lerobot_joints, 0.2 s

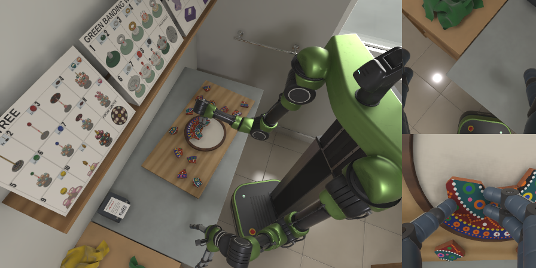R joints 29 7 95 -40 -102 -93, 417 -483 73, 0 1 -100, 56 83 1, 31, tips 0 -23 145, 12 25 147, -12 24 147. L joints 15 12 125 48 -105 92, 575 259 316, 57 4 -82, 7 -100 0, 126, tips 0 75 145, 12 -74 147, -12 -74 147. Torso joints 692. Base. Camera 579 374 1357, -8 -51 -86, -99 15 0
{"right_j1.pos": 28.7, "right_j2.pos": 6.9, "right_j3.pos": 94.5, "right_j4.pos": -40.5, "right_j5.pos": -102.1, "right_j6.pos": -93.2, "right_grip.pos": 24, "right_thumb_x.pos": 0.0, "right_thumb_y.pos": -23.3, "right_thumb_z.pos": 145.3, "right_index_x.pos": 11.5, "right_index_y.pos": 24.8, "right_index_z.pos": 146.5, "right_middle_x.pos": -11.5, "right_middle_y.pos": 24.2, "right_middle_z.pos": 146.8, "left_j1.pos": 15.5, "left_j2.pos": 11.7, "left_j3.pos": 125.4, "left_j4.pos": 47.7, "left_j5.pos": -104.7, "left_j6.pos": 92.3, "left_grip.pos": 100, "left_thumb_x.pos": 0.0, "left_thumb_y.pos": 75.2, "left_thumb_z.pos": 145.4, "left_index_x.pos": 11.5, "left_index_y.pos": -74.1, "left_index_z.pos": 146.5, "left_middle_x.pos": -11.5, "left_middle_y.pos": -74.1, "left_middle_z.pos": 146.5, "t1.pos": 692.2, "forward.pos": 0.0, "left.pos": 0.0, "turn_left.pos": 0.0}

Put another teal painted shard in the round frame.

{"right_j1.pos": 28.6, "right_j2.pos": 6.7, "right_j3.pos": 93.6, "right_j4.pos": -40.4, "right_j5.pos": -101.7, "right_j6.pos": -92.1, "right_grip.pos": 13, "right_thumb_x.pos": 0.0, "right_thumb_y.pos": -14.5, "right_thumb_z.pos": 142.7, "right_index_x.pos": 11.5, "right_index_y.pos": 16.8, "right_index_z.pos": 144.5, "right_middle_x.pos": -11.5, "right_middle_y.pos": 16.1, "right_middle_z.pos": 144.8, "left_j1.pos": 15.5, "left_j2.pos": 11.8, "left_j3.pos": 125.3, "left_j4.pos": 47.7, "left_j5.pos": -104.7, "left_j6.pos": 92.4, "left_grip.pos": 100, "left_thumb_x.pos": 0.0, "left_thumb_y.pos": 75.2, "left_thumb_z.pos": 145.4, "left_index_x.pos": 11.5, "left_index_y.pos": -74.1, "left_index_z.pos": 146.5, "left_middle_x.pos": -11.5, "left_middle_y.pos": -74.1, "left_middle_z.pos": 146.5, "t1.pos": 692.2, "forward.pos": 0.0, "left.pos": -0.1, "turn_left.pos": 0.0}
